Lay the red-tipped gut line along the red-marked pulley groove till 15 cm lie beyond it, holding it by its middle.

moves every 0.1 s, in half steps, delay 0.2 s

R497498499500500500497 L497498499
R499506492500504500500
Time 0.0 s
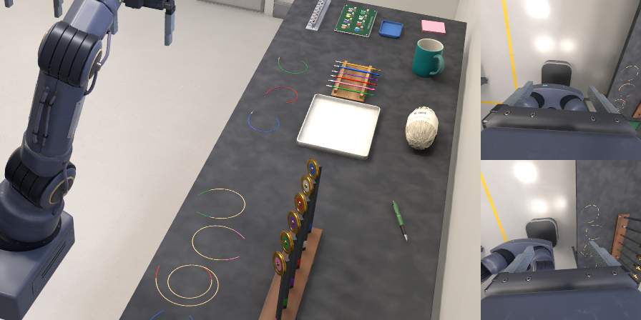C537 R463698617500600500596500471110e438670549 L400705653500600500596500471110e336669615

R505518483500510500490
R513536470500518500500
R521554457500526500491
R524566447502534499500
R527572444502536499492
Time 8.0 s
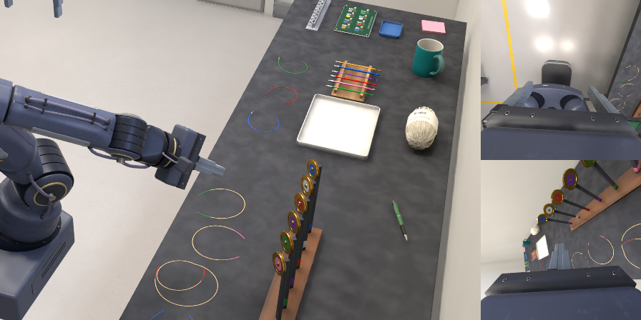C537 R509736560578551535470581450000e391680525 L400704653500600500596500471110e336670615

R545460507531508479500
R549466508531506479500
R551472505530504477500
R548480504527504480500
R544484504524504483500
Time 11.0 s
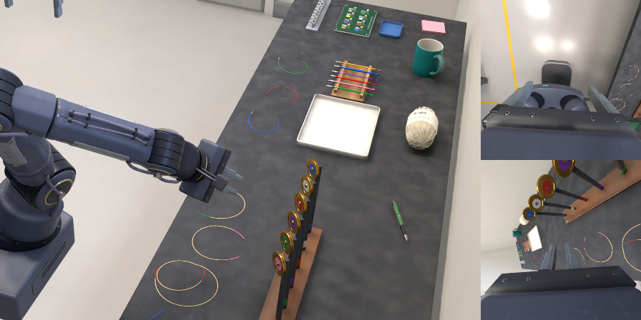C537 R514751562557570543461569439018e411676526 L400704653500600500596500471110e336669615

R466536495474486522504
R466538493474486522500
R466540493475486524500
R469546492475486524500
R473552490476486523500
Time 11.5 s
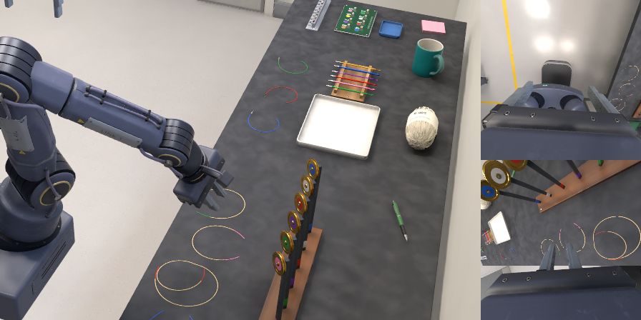C537 R505761560534589530458543420022e418670538 L400704653500600500596500471110e336669615

R475562490476486523500
R477570489474486522503
R479572488476486521500
R481570488478488521500
R486552490484492514500
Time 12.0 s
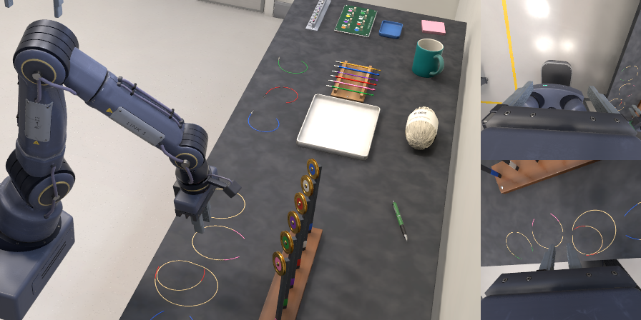C537 R499778558511599511463514408023e435669551 L400704653500600500596500471110e336669615

R492532494488494508500
R494514496
hold
hold
hold
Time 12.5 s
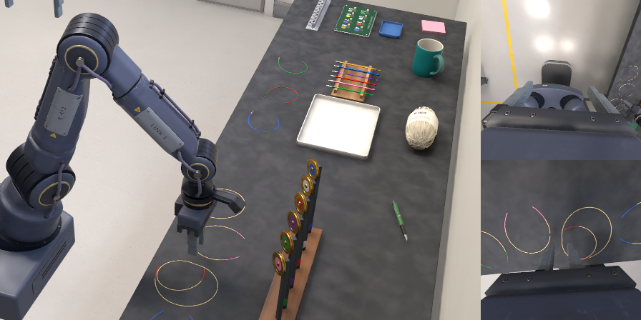C537 R497789556501600500468500405025e445671558 L400705653500600500596500471110e336669615

R497510499500502500497
R499524498500506500495
R499534498500508500500
R499538496500508500500
R499530496500506500500
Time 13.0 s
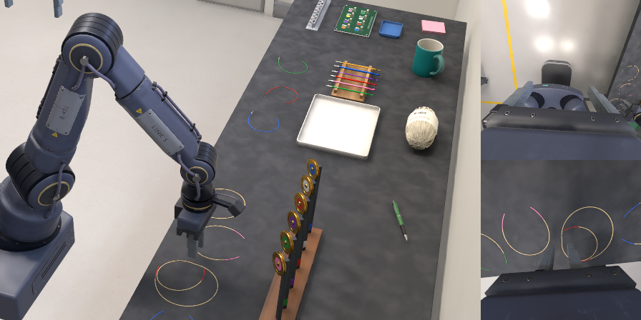C537 R497792556500600500465500406025e450672562 L400705653500600500596500471110e336669615

R497518497500504500500
R497512499
R497510499
R498508501
R498508501
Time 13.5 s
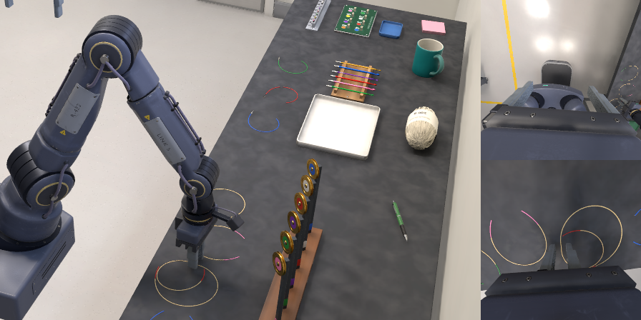C537 R497799555500600500462500408020e455675566 L400705653500600500596500471110e336669615

hold
hold
hold
R499504498500500500480
hold
hold
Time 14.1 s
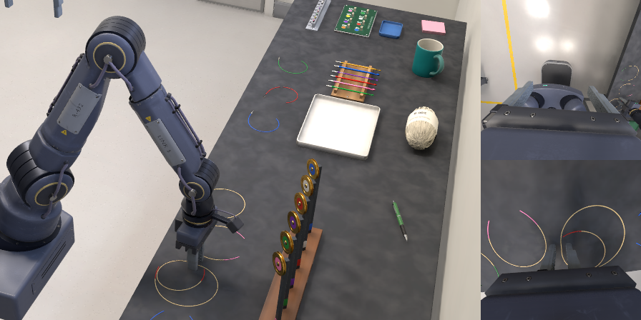C537 R497800555500600500462500408020e456676567 L400705653500600500596500471110e336669615

R499500498
R499498498500500500512
hold
hold
hold
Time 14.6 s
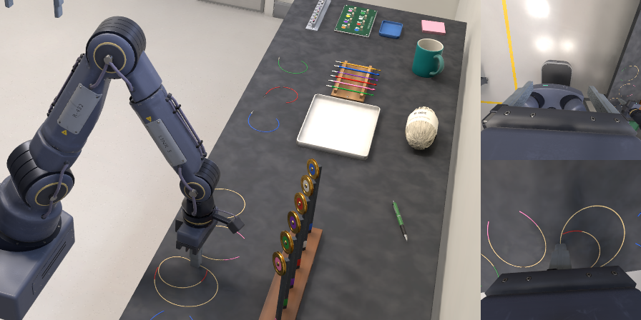C537 R497800555500600500462500408000e456676567 L400705653500600500596500471110e336670615

hold
R497490499500500500488
R497480499
R497472499
R498470501
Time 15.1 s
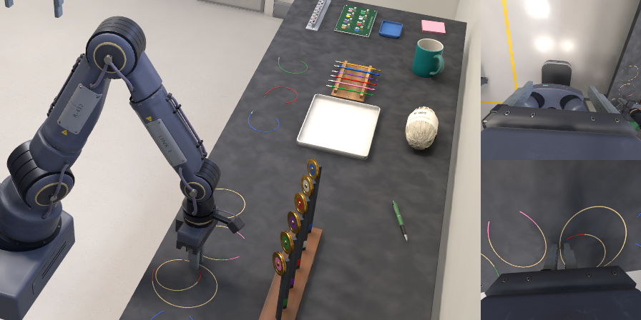C537 R497799555500600500462500408012e454675565 L400705653500600500596500471110e336669615

R497474499
R497482499
R497490499
hold
hold
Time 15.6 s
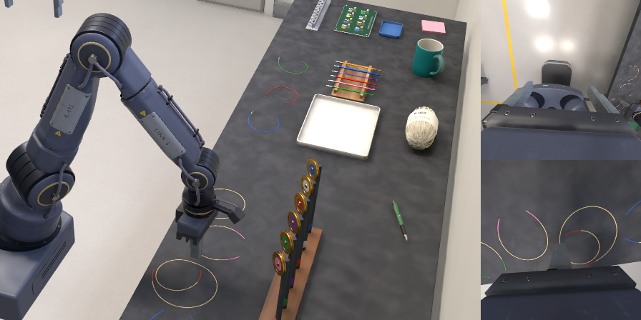C537 R497793555500600500462500408000e449672562 L400704653500600500596500471110e336669615

hold
R498498501500500500520
hold
hold
hold
hold
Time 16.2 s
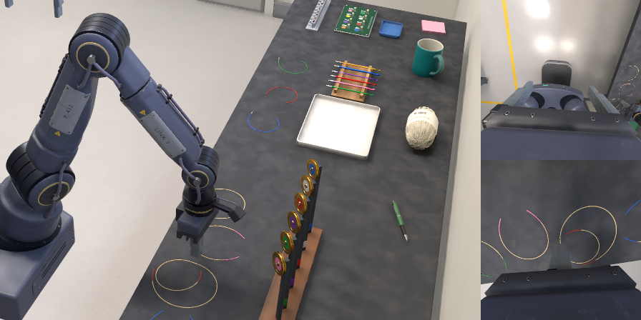C537 R497793555499600500462500408000e449672562 L400705653500600500596500471110e336669615

hold
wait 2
R497506499
R496518499501500497500
R496524499
R496522499
